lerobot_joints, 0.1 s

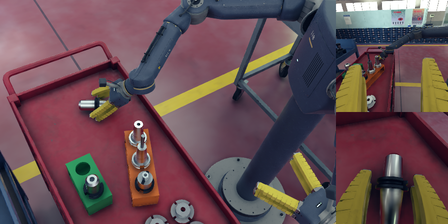R joints 85 7 -113 66 -155 60 71, 850 -9 933, 75 0 -67, 1 -100 1, 82. L joints 2 42 58 126 -89 104 -50, 347 428 1255, 56 -83 -7, -82 -56 8, 110. Camera 718 805 2022, -11 -58 -80, -99 5 10
{"right_j1.pos": 85.4, "right_j2.pos": 7.0, "right_j3.pos": -113.2, "right_j4.pos": 65.8, "right_j5.pos": -154.7, "right_j6.pos": 60.3, "right_j7.pos": 71.4, "right_grip.pos": 75, "left_j1.pos": 2.2, "left_j2.pos": 42.3, "left_j3.pos": 58.1, "left_j4.pos": 126.5, "left_j5.pos": -88.7, "left_j6.pos": 103.9, "left_j7.pos": -50.5, "left_grip.pos": 100}

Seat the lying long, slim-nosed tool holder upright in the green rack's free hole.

{"right_j1.pos": 86.4, "right_j2.pos": 7.6, "right_j3.pos": -113.3, "right_j4.pos": 67.8, "right_j5.pos": -154.9, "right_j6.pos": 61.5, "right_j7.pos": 71.7, "right_grip.pos": 74, "left_j1.pos": 3.0, "left_j2.pos": 42.9, "left_j3.pos": 56.6, "left_j4.pos": 127.2, "left_j5.pos": -89.6, "left_j6.pos": 102.7, "left_j7.pos": -48.7, "left_grip.pos": 69}
